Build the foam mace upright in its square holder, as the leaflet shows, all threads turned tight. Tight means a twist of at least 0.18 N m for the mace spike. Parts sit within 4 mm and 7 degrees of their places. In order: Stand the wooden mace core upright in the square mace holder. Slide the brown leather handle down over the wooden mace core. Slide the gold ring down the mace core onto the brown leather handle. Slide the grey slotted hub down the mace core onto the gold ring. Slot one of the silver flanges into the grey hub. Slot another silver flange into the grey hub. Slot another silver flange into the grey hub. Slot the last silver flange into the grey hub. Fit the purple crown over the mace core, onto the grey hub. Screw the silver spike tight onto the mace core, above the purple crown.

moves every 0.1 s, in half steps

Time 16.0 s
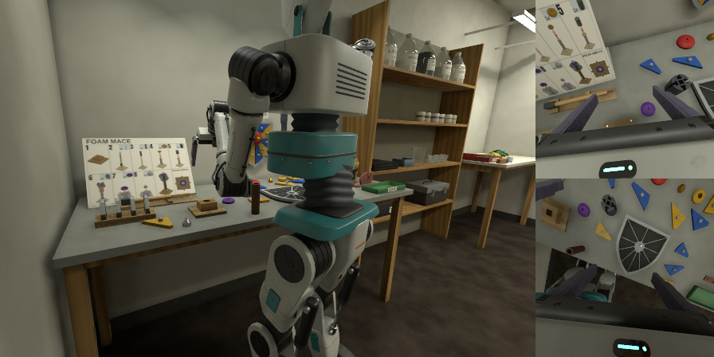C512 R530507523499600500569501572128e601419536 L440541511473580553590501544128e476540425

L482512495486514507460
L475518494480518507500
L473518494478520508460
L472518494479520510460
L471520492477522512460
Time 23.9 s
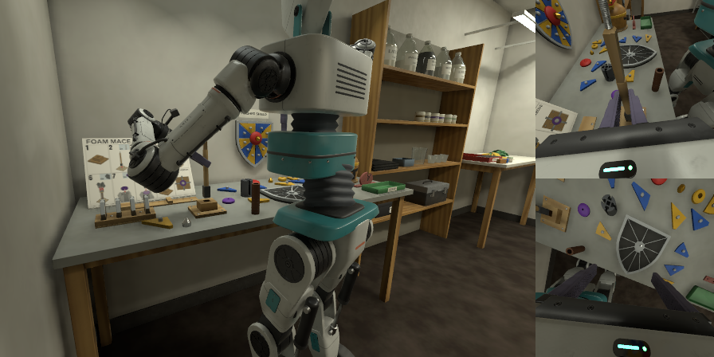C512 R530507523499600500569501572128e601419536 L444537482561557555567500425018e439525384

L500502498
L500510500
L502516500
L502516500
L500514500
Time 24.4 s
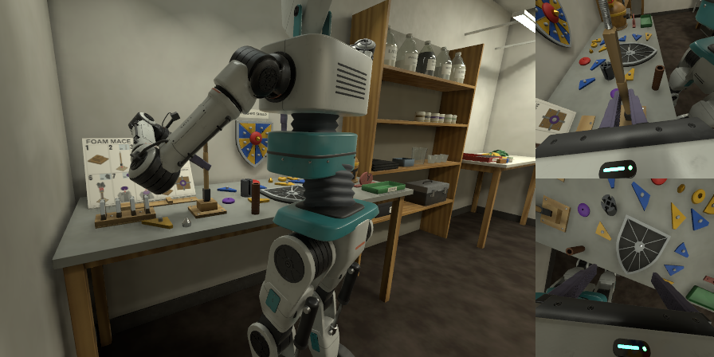C512 R530507523499600500569500572128e601419536 L445540482561557555567501425018e439525384

L500512500
L500512500
hold
hold
hold
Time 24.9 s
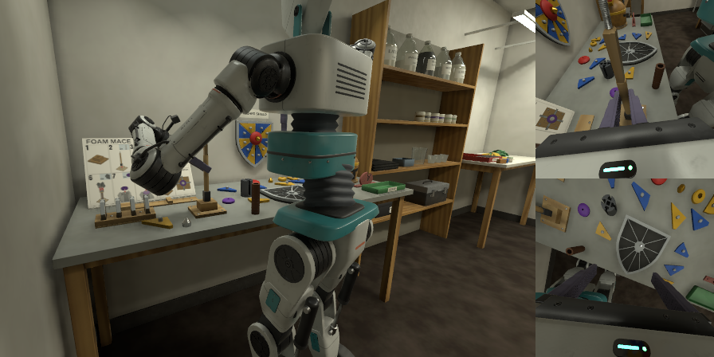C512 R530507523499600500569500572128e601419536 L445542482561557555567500425018e440526383

L500510500
L500520500
L500524500
L500522500
L500518500
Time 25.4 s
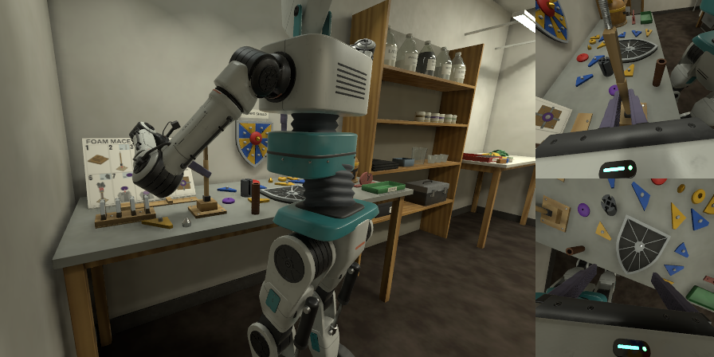C512 R530507523499600500569500572128e601419536 L445548482561557555567501425018e441527383

L500514500
L500508500
hold
hold
L500502500498500500538
hold
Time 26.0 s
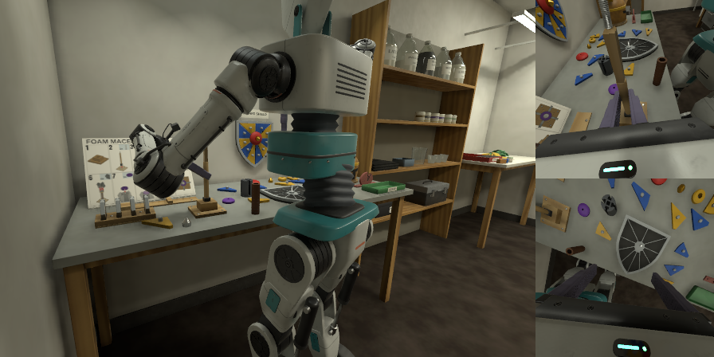C512 R530507523499600500569501572128e601419536 L444549482561557555567500426018e442527383

hold
hold
hold
hold
L494494494
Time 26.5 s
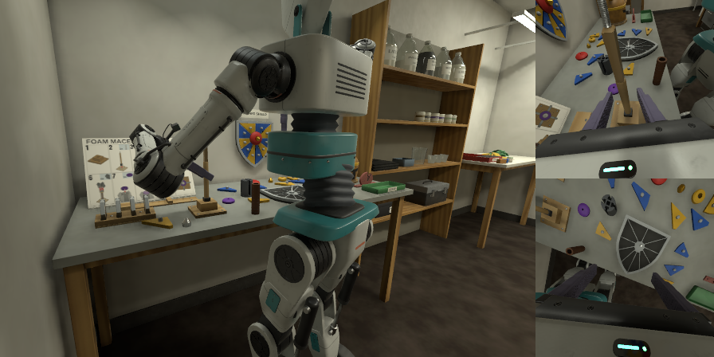C512 R530507523499600500569501572128e601419536 L445549482561558554567500425056e442527383

L483482483
L470470468498500504500
L460460451495502508500
L483460435489502513500
L523472424485502515500
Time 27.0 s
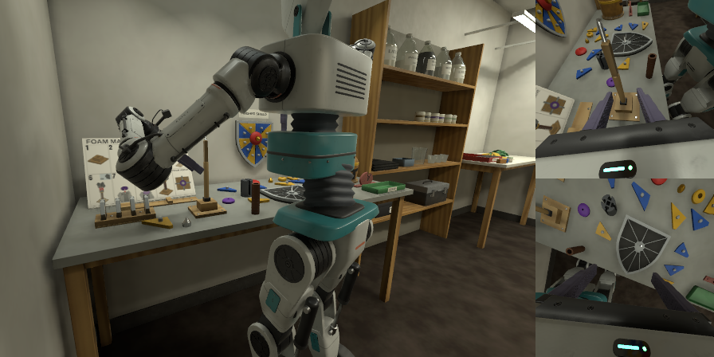C512 R529508523499600500569501572128e601419536 L439540469556565550566501425056e438521376

L561492429485502515500
L586508446487502515500
L600518471489502513500
L604520497489502511500
L600518521489502511500e505528538
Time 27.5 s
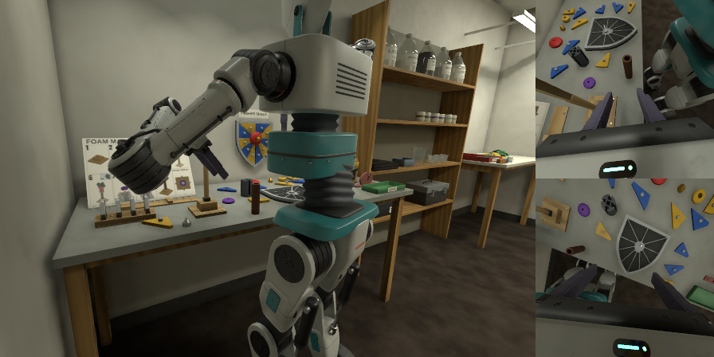C512 R530507523499600500569500572128e601419536 L464543461547578541565500424056e442519363

L593516541489502511500e499540576
L582516550491502511500e499540594
L568514549493502509500
L553510540494502506500
L538506529494502504500
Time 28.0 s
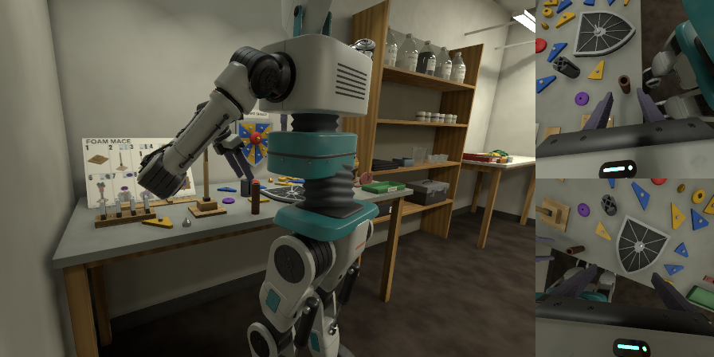C512 R530507523499600500569500572128e601419536 L483547473540585534564500423056e442529386

L523504516496500502500
hold
hold
hold
hold
hold
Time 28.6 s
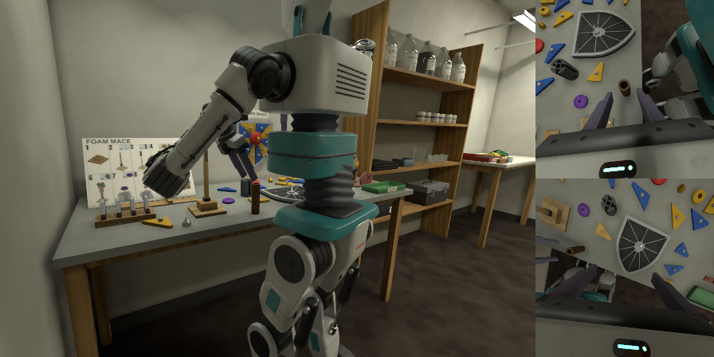C512 R530507523499600500569500572128e601419536 L485547474540586533564500423056e443530390

L507516508
L515532513
L519540517
L521544517
L519542517
